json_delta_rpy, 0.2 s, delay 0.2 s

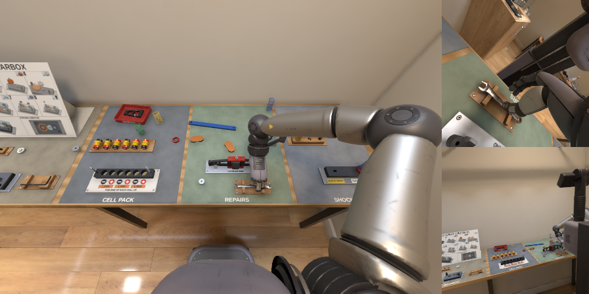R 358 -128 56, -4 0 -100, -100 1 4, 24, tips 13 21 104, 20 58 106, 5 57 105, -8 34 55. Base. Head 0 56. Camera 122 -1 620, 56 0 -83, 0 -100 0

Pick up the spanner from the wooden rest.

{"arm": {"grip": 0.22, "thumb": {"thumb_x": 0.0, "thumb_y": 1.4, "thumb_z": 0.0}, "index": {"index_x": 0.0, "index_y": -1.0, "index_z": 0.0}, "middle": {"middle_x": 0.0, "middle_y": -2.2, "middle_z": -0.5}}}
